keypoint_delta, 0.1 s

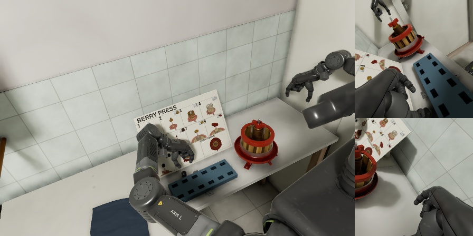R 476 661 910, 0 100 0, -80 0 60, 48, tips 15 4 124, 15 90 126, 6 44 74, -10 40 66, -21 39 60. L -51 797 685, 12 99 -10, -92 7 -40, 23, tips 15 -21 124, 15 -73 125, 6 -43 74, -10 -40 66, -22 -39 60. Base. Camera 883, -7 62 78, 99 10 0

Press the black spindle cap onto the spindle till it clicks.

R499500499504499498497499504t500500500i501500500m500500500r500500499l500500500 L503524494482501521477505508t500500500i499500500m500500500r501500500l500500500 B500500500
